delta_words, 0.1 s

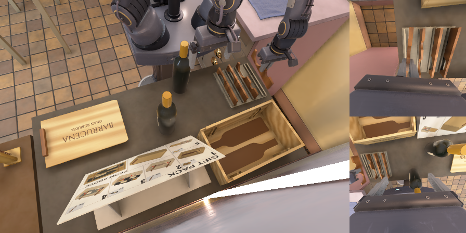R 128 501 415, 0 100 0, -94 0 -34, 110. L 419 712 546, 1 100 0, -97 1 -24, 8. Base. Camera 1625, 4 92 40, 100 -4 0

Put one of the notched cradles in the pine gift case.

R right 0 tipaway 0 L left 5 up 13 near 10 tipaway 1 cw 9 tipright 1 close 8 B500500500
